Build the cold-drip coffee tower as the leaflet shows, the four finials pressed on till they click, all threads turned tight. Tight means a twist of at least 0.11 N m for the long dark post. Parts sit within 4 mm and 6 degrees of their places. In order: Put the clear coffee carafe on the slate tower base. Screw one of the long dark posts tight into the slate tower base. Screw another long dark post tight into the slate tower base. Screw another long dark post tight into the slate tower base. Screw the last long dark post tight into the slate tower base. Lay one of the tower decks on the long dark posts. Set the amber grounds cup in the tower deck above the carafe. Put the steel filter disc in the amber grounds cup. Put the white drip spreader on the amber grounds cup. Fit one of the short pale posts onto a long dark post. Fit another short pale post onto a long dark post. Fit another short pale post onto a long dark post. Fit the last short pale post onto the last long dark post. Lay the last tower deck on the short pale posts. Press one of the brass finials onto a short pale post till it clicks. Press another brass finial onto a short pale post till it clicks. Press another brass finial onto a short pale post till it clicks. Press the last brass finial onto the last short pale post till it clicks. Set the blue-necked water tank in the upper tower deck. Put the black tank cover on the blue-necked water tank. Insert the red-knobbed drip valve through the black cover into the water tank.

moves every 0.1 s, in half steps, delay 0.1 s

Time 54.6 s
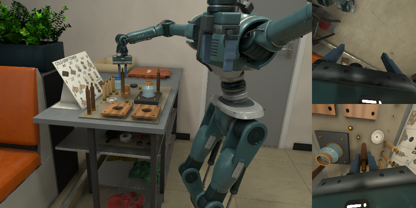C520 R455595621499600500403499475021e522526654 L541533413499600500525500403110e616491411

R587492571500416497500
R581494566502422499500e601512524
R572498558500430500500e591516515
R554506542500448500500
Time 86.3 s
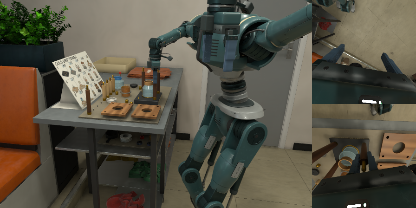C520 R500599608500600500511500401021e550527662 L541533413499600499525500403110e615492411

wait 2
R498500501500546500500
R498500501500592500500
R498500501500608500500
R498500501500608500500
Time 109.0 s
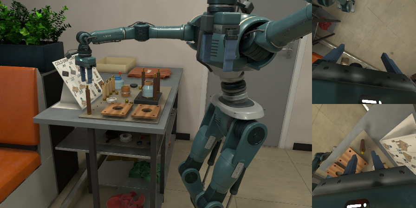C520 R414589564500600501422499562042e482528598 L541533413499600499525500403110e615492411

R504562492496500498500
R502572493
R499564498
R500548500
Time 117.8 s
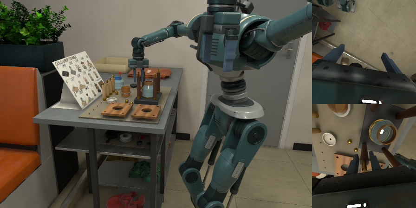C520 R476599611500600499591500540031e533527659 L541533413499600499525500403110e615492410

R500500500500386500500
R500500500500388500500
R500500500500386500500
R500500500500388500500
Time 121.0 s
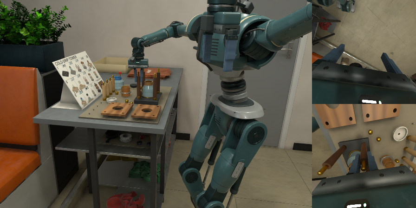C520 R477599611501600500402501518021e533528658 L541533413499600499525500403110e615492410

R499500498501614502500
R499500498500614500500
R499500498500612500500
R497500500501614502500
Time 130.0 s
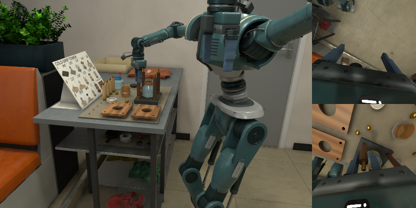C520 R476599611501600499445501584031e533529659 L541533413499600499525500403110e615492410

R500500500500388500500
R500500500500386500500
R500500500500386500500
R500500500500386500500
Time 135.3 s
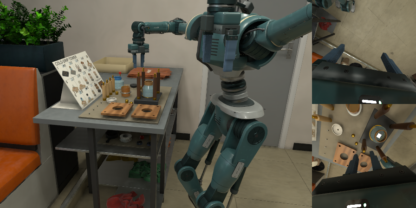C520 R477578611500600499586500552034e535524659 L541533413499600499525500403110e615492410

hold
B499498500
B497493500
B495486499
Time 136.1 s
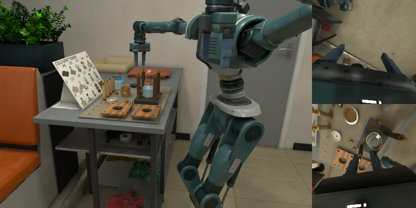C520 R478578623500600499586500551034e537525669 L542533424499600500525500403110e616492420

R500500500 B488469498
B489470498
B490474498
B492480498
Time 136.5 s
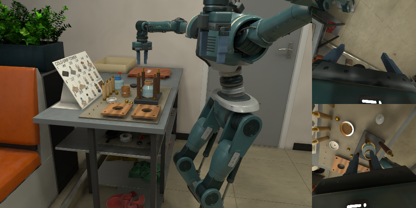C520 R480578638500600499586500551034e539525684 L543533439499600499524500403110e617492434

B495486499
B498494500
hold
hold
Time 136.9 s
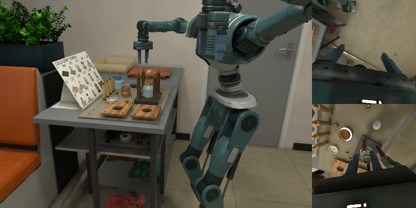C520 R481578644500600499586500550034e541525691 L543533445499600499524499403110e617492441

hold
hold
R501492494500486500500
R504484483500468500500
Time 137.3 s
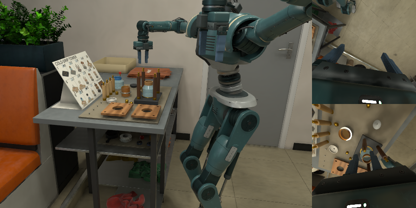C520 R481578643500600499586500552034e541525691 L543533444499600499524500403110e617492441

R508488472500446500500
R511496463502426499524
R510502458502414499500
R510504456502410499500
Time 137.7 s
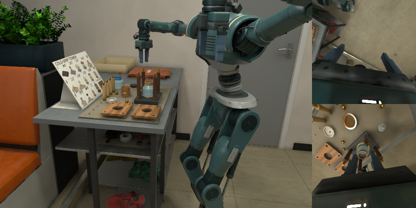C520 R483576637500600500553500585044e537529690 L543533444499600499524500403110e617492441

R513506456500408500500
R513508456500408500500
R513508456502408499500
R510508456502408499500
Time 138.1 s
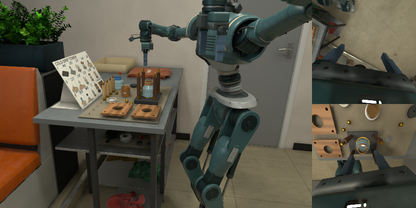C520 R486577627500600500485500599058e531537686 L543533444499600499524500403110e617492441

R510508456500408500500
R510508456500408500500e471512480
R513508456502410499500e469504481
R513506456500410497500e469500481
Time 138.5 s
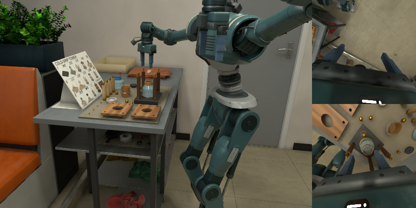C520 R488579617499600501424499565058e524543681 L543533444499600499524500403110e617492441

R513506456500408497500e469506478
R511508457500410500500e471502477
R510508456500410500500e470502476
R510508456500408500500e467504470
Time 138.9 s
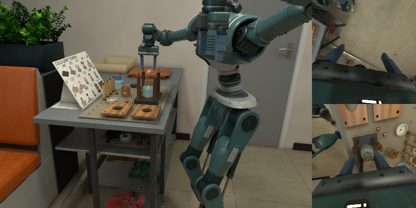C520 R491580607499600501400499501058e517543676 L543533444499600499524500403110e617491441

R512508454499408498500e469502471
R513506456499410498500e470502470
R513506456500410500500e469500468
R513508456500408500500e469492468
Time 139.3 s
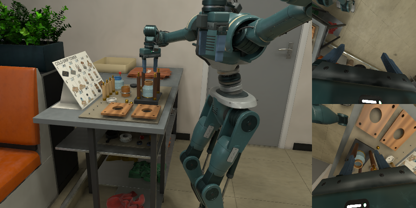C520 R494582597499600500423500436058e510544670 L543533444499600499524500403110e617492441

R510508456500408500500e471494467
R510508456500408500500
R511506457502410499500
R511506457502410499500
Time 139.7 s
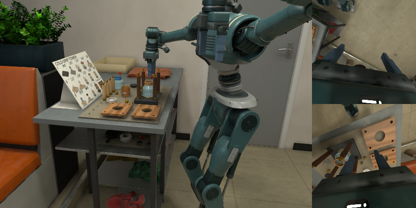C520 R496583587499600500484500401058e503544662 L543533444499600499524500403110e617491441

R512508454500408500500
R512508454500408500500e473488460
R512512454500408500500e473480460
R511516457499410498500
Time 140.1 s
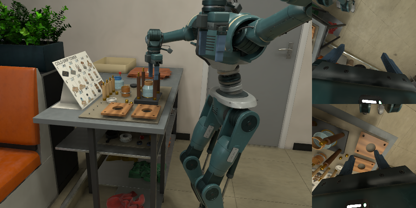C520 R499585577499600500552500414058e497544653 L543533444499600499524500403110e617492441

R511526457499408498500
R511538457500412500500
R511556466500428500500
R507572474500446500500
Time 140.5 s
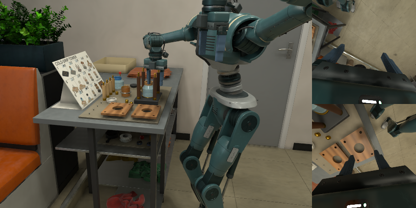C520 R502592568500600499594500466058e493545644 L543533444499600499524500403110e617492441

R503582487500470500500
R502582496500490500500
R500572500
R500556500498500501500
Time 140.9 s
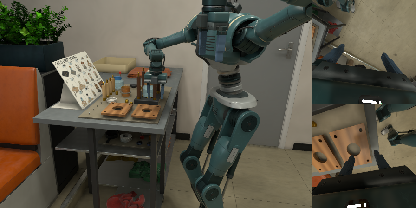C520 R502610565501600500599499485058e494552641 L543533444499600499524500403110e617492441

R500530500
R501508502
hold
hold
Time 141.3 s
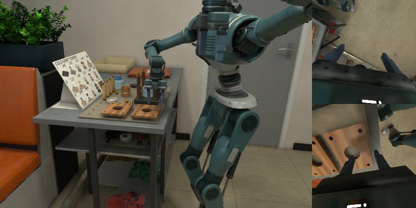C520 R503616565500600499599500485058e496555641 L543533444499600499524500403110e617492441

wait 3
R500520497502500499500
R501542494
R502546496
R499540498
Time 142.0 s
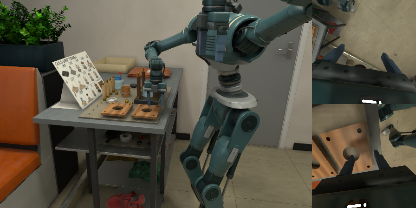C520 R503620564501600500599499484058e496557640 L543533444499600499524500403110e617492441

R500532500
R500522500
R500510500
hold
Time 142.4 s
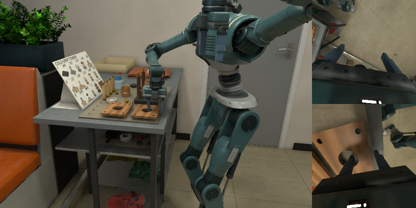C520 R503627564501600500599499484058e497560639 L543533444499600499524500403110e617492441

hold
R500500500500500500460
R500500500500500500460
R500500500500500500460
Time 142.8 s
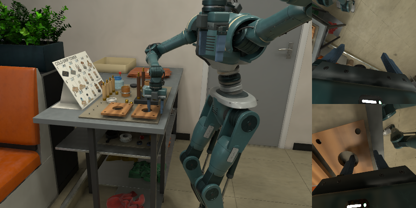C520 R503628564501600500599499485050e497560639 L543533444499600499524500403110e617492441

R500500500500500500460
R500500500500500500463
hold
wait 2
R500482500
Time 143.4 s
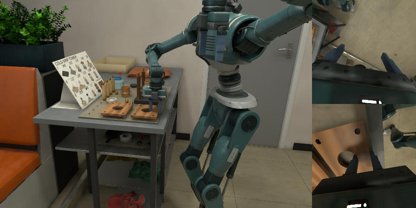C520 R503628564501600500599499485035e497560639 L543533444499600499524500403110e617492441

R500462500
R500436500
R499412498
R499390498
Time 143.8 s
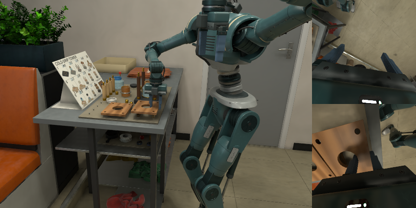C520 R503617564501600499599499485035e495555640 L543533444499600499524500403110e617492441

R500380500
R502376499
R502374499
R499374498e481420490
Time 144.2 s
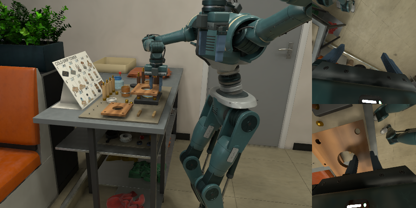C520 R503594564500600499599499485035e492545639 L543533444499600499524500403110e617492441

R500376500500502500500e485408494
R498382507500512500500e494404502 Le500502500
R494396518502526499500e503416513
R485430535502552499500
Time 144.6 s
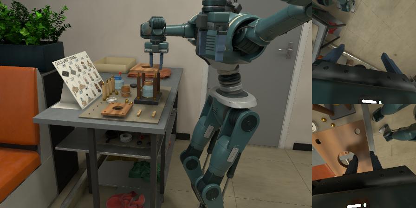C520 R502564566500600500598500478035e489522640 L543533444499600500524500403110e617492441

R479468551500576500500
R477500563498588501500
R476516566498592501500
R478524565500594500500
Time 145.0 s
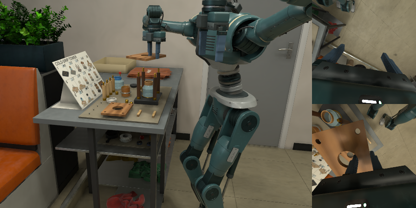C520 R498558576500600499575499434035e493520650 L543533444499600500524500403110e617492441

R478526565500594500500
R476526566500594500500e546506566
R476526566500594500500e547504557
R478526565500594500500e547506552
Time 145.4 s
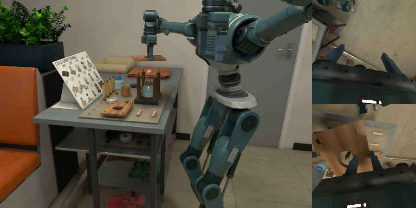C520 R493564590500600499512499401035e502523665 L543533444499600500524500403110e617492441

R476528566502594499500
R476526566500594500500
R476526566500594500500
R476526566500594500500
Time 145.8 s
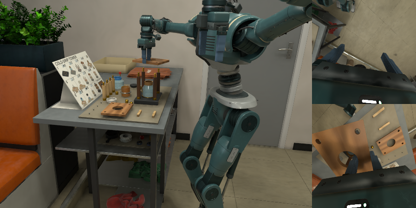C520 R488570605500600499443499418035e513525676 L543533444499600500524500403110e617492441

R477528563502594499500
R478530565502592499500
R478530562501586502500
R484530547501568502500
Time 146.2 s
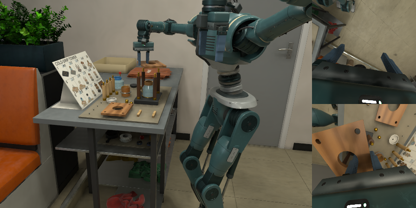C520 R482577619500600499403500477035e524527683 L543533444499600500524500403110e617492441

R488528533500546500500
R493516516500524500500
R498504504
hold
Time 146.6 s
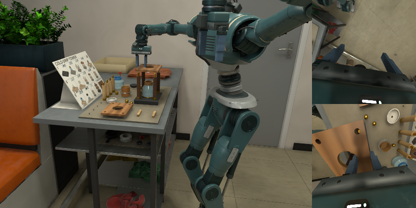C520 R480582627499600500401499515035e528528686 L543533444499600499524500403110e617492441

hold
hold
R500500500
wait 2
R500500500500500497500
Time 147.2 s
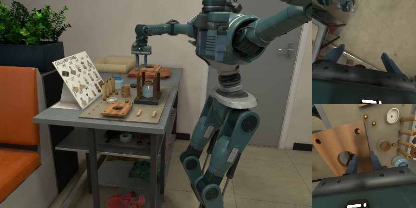C520 R480582627499600500401499515035e528528686 L543533444499600499524500403110e617492441

R497502503
R497506503500500497500
R498510501499500498500
R500510500
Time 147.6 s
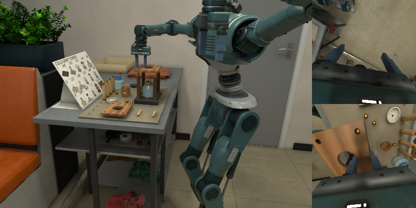C520 R479583627501600500401501515035e528528685 L543533444499600499524500403110e617492441

R501510502
R500510500
R500510500
R500510500
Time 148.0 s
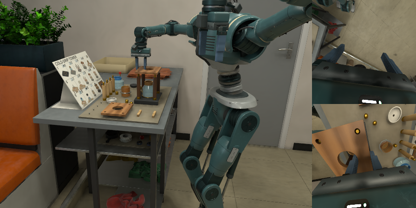C520 R479586627501600500401501515035e528528686 L543533444499600499524500403110e617492441

R500510500
R500510500
R500510500
R500510500
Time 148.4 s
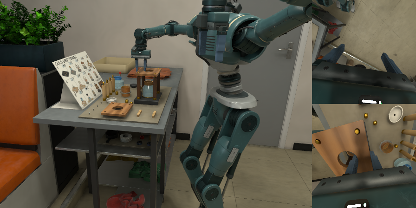C520 R479588628501600500401501515035e528529685 L543533444499600499524500403110e617492441

R500510500
R500510500
R500510500
R500508500
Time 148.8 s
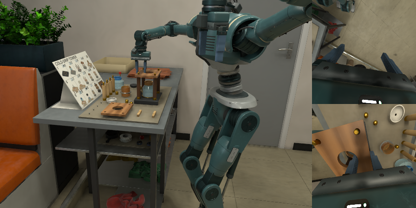C520 R479591627501600500401501515035e528529685 L543533444499600499524500403110e617492441

R500500500
hold
hold
hold
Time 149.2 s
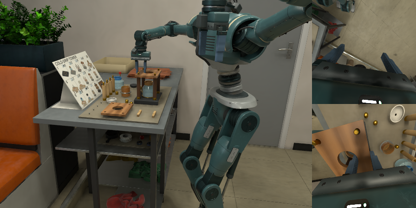C520 R479591627501600500401501515035e528529685 L543533444499600499524500403110e617492441

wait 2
R502500499500500500515
hold
R500500500
hold
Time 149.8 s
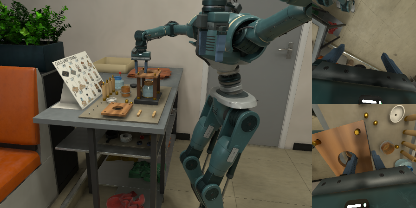C520 R479591627500600500401500515049e528529685 L543533444499600499524500403110e617492441

hold
hold
R494472502
R486448509
R463458525
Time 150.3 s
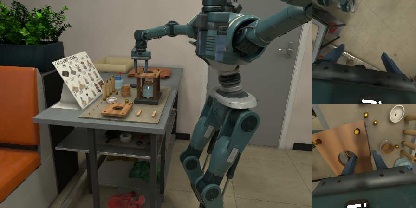C520 R478586628500600500401500515050e528528685 L543533444499600499524500403110e617492441

R438484541500500500525
R420516550
R415542554
R428560548
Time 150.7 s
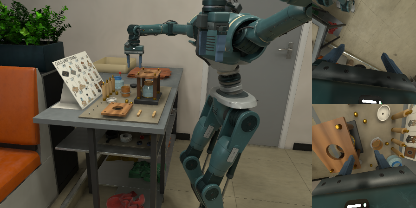C520 R466584635501600499401501515065e525529684 L543533444499600499524500403110e617492441

R447572536
R467580522
R483584511501498502500
R495574504
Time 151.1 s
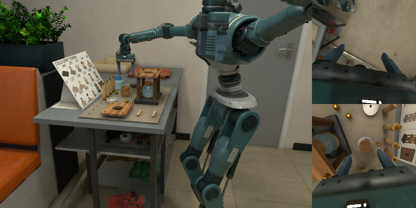C520 R454602644501600499401501515075e518534679 L543533444499600499524500403110e617492441

R500558500501500502500
R500532500
R500510500
hold
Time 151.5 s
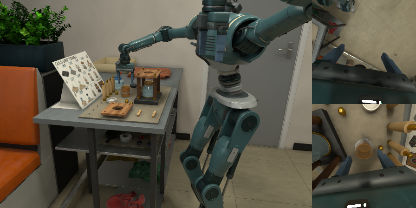C520 R453612644501600500401501515075e517537678 L543533444499600499524500403110e617492441

hold
hold
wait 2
R499530498
R499556498e488512489
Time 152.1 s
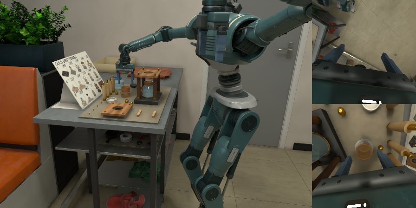C520 R453612644501600500401501515075e518537678 L543533444499600499524500403110e617492441

R500554500
R500536500
R501520502
R500506500
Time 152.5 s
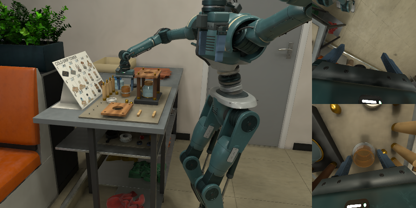C520 R453623644501600500401501515075e515539676 L543533444499600499524500403110e617492441

hold
R500498500500500500460
R500498500500500500460
R500500500500500500460
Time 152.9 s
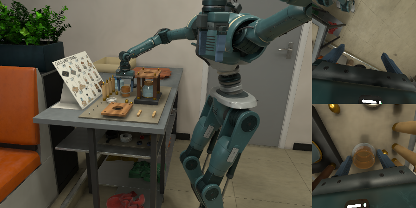C520 R453623644501600500401501515073e515540676 L543533444499600499524500403110e617492441

R500500500500500500460
R500500500500500500460
R500500500500500500490
R500500500500500500490
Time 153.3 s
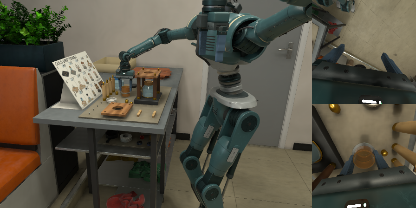C520 R453623644501600500401501515055e515540676 L543533444499600499524500403110e617492441

R500500500500500500490
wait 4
R500474500
R500444500
R499414498
R500396497
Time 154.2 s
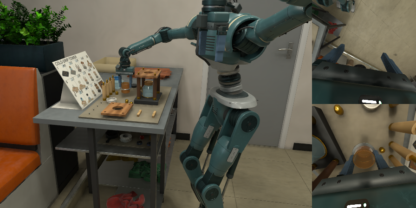C520 R453615644501600500401501515055e517538678 L543533444499600499524500403110e617492441

R500384500
R502382499499502498500
R511386494
R525394487500504500500
